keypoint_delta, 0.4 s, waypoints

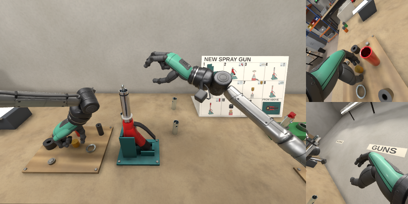R -3 197 446, -76 49 42, -43 -87 25, 45, tips 15 17 124, 23 77 125, 6 77 125, -10 40 66, -22 39 59. L -303 430 325, -1 100 0, 99 1 16, 39, tips 15 -20 125, 24 -74 126, 6 -74 125, -10 -40 66, -22 -39 60. Base. Head 0 22. Camera 1209, 0 59 81, 100 0 0

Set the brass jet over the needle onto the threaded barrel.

R500500500503505498499497501t500500500i500500500m500500500r500500501l501500500 L500502499490501499510501502t500495500i500506500m500505500r500500500l500500500 B500500500
